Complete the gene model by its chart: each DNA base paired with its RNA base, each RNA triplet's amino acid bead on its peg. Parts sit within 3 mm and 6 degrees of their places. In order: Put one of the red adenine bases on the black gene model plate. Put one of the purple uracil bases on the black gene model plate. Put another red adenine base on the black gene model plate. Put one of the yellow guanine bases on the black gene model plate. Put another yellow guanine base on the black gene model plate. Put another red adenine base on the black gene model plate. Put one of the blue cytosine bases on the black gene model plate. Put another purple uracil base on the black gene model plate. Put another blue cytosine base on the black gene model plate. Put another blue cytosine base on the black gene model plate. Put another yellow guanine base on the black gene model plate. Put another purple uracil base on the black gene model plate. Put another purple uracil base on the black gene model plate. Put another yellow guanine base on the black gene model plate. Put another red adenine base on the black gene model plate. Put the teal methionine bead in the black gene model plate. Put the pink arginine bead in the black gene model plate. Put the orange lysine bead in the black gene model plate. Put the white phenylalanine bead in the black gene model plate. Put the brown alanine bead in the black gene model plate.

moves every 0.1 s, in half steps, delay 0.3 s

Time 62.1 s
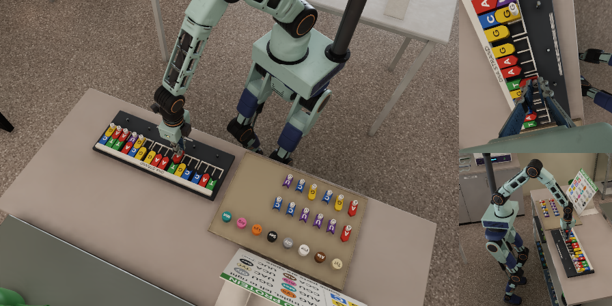C561 R458779409500600500541500591013e497640447

R499510498e490508502
R500510500
R500508500
hold
hold
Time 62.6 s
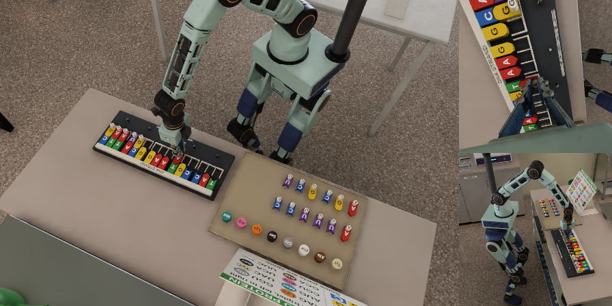C561 R458782408500600500541500591013e495642446

R500504500500500500514
hold
hold
hold
hold
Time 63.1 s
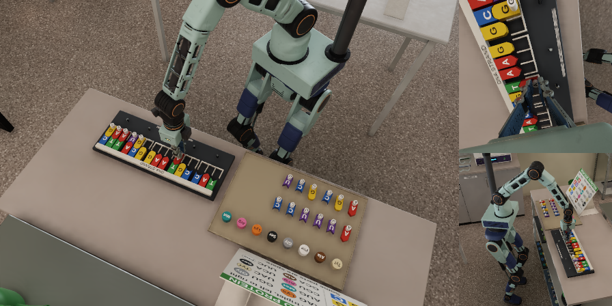C561 R458783408500600500541500591021e495643446

hold
R500492500
R500478500
R509470496
R523472488
R548480475500498500500
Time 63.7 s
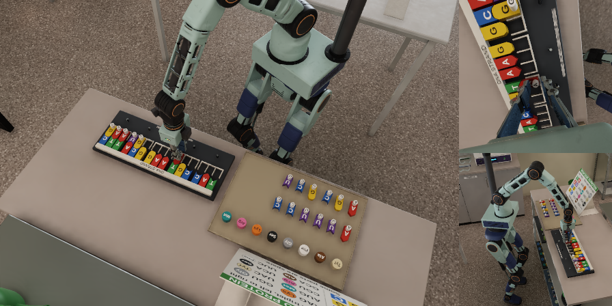C561 R458780408500600500541500591028e496641447

R573486462
R590492455500498500500
R595498453502496499500
R594500451
R598500449499496498500
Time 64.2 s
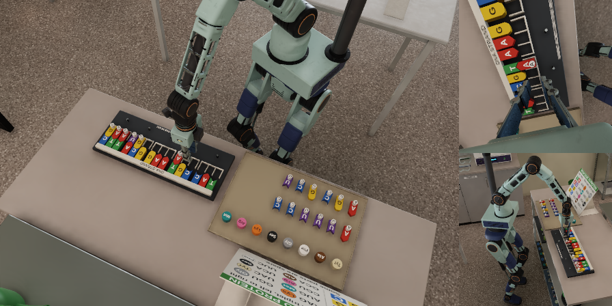C561 R473775401500600500539501592028e506636443

R598500449499496498500
R599500451500496500500
R596500450500496500500e545500472
R594500451500496500500
R596500450499496498500
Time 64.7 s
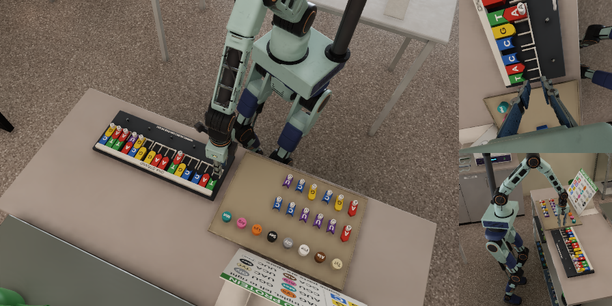C561 R502775386499600500536500593028e520634434

R596500450
R596500450500496500500
R594500451
R589500453
R575502461
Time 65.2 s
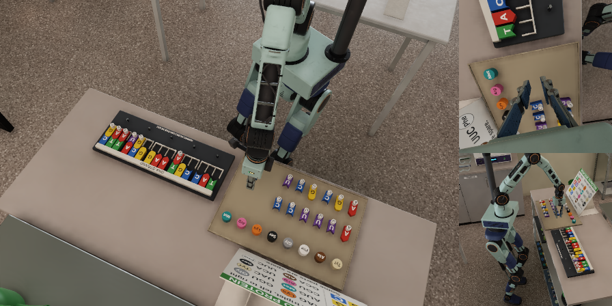C561 R526775374500600500533500594028e534635426

R554506473499498498500
R530512485
R511516495
R502516499
R500512500
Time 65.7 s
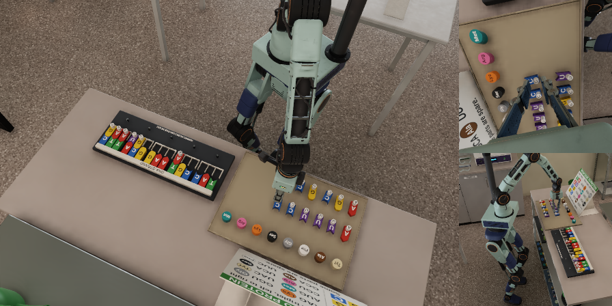C561 R544777366500600501532500595028e543639421

hold
hold
hold
hold
R500508500
R499516503
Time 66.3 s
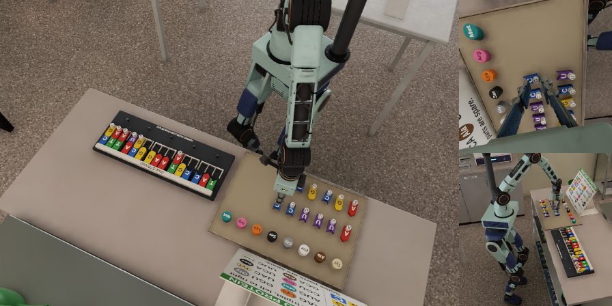C561 R544779366500600500532500595028e543640419

R499524503
R501526502
R500518500
R499508498498502501480
R500504500
R503504501500500500500
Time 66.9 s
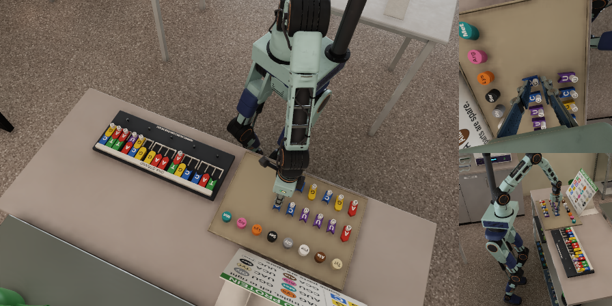C561 R544784366500600500532500595028e543643417

hold
R500502500
hold
hold
R500486500
